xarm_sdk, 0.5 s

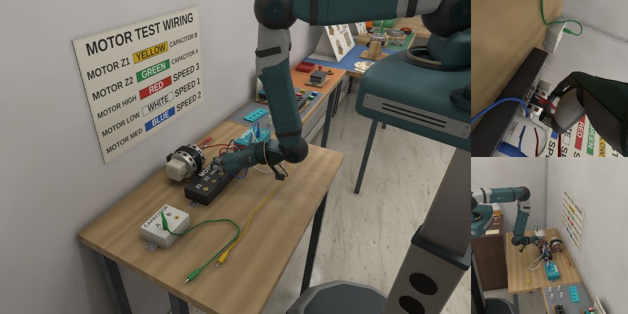R 491 235 924, 92 -11 -38, 14 99 7, 0, tips 19 36 106, 18 56 108, 6 45 62. Camera -113 794 1492, 57 -60 -56, -72 -69 0
arm.set_servo_cartesian([490.8, 234.8, 924.3, 170.1, 67.1, 162.6])
arm.set_gripper_position(3)
arm.move_thumb(19.4, 35.5, 106.3)
arm.move_index(18.5, 56.3, 108.2)
arm.move_middle(6.3, 45.3, 62.3)

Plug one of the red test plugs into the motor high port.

arm.set_servo_cartesian([488.4, 235.3, 919.1, 186.1, 72.5, 180.4])
arm.set_gripper_position(0)
arm.move_thumb(20.1, 41.8, 103.3)
arm.move_index(19.6, 50.9, 105.9)
arm.move_middle(6.4, 44.6, 63.0)
